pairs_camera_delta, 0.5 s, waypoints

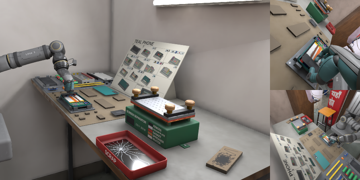R -294 20 1107, -4 96 27, 54 24 -81, 10, tips 14 23 90, 15 55 92, 6 36 58. Base. Camera 353, 4 -96 -26

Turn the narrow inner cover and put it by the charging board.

position x=+1 y=+5 z=+2 rotation rx=-0.1 ry=+0.5 rz=+0.1 grip=+2 thumb thumb_x=+0 thumb_y=-1 thumb_z=+0 index index_x=+0 index_y=+2 index_z=+0 middle middle_x=+0 middle_y=+0 middle_z=+1 | base forward=+0 left=+0 turn_left=+0.0
